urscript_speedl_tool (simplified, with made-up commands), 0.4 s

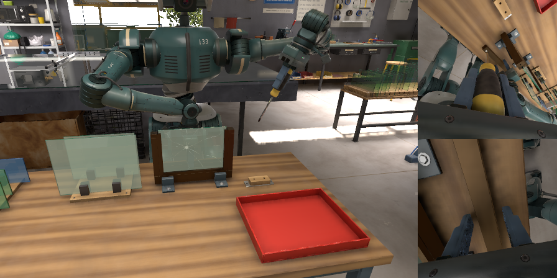R -67 493 887, 0 100 0, -17 0 98, 44. L 233 196 872, -40 91 2, -62 -26 -75, 29. Base. Camera 1279, 0 41 91, 100 -1 0

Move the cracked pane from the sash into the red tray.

right: speedl(in_tool([0.002, -0.034, -0.224, 0.01, 0.00, 0.00]), a=5)
right: rq_move(161)
left: speedl(in_tool([0.000, 0.000, 0.000, 0.00, 0.00, 0.00]), a=5)
left: rq_move(252)
set_base([0.000, 0.000, 0.000])
